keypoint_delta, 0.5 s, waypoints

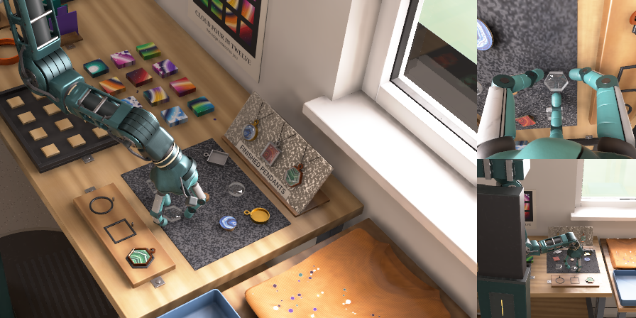R -48 1285 1163, 0 100 0, -100 0 6, 49, tips 0 -33 152, 29 16 152, -29 17 152. Base. Camera 1300, 5 69 72, 100 -7 0

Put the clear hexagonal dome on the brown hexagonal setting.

R500502500470500502530500498t500512500i490494499m510494499 B500500500
